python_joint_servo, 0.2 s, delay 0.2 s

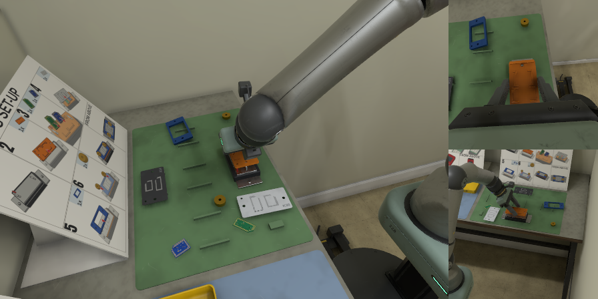R joints 37 17 27 116 123 -56 115, 457 -240 59, -1 -61 -79, -100 0 1, 57. Torso joints 403. Camera 596 238 498, -15 -73 -67, -97 26 -6
arm.servo_j([0.645, 0.296, 0.463, 2.031, 2.142, -0.983, 2.011])
arm.gripper.move(0.057)
torso.move(0.403)

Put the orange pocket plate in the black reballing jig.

arm.servo_j([0.633, 0.323, 0.451, 2.046, 2.110, -0.965, 2.054])
arm.gripper.move(0.049)
